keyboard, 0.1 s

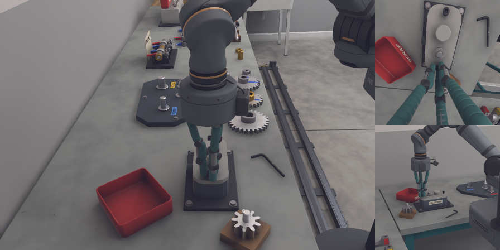R 24 440 514, 0 100 0, 68 0 73, 12. Camera 520, -3 54 84, 100 5 0

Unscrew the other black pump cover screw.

> q7 x12
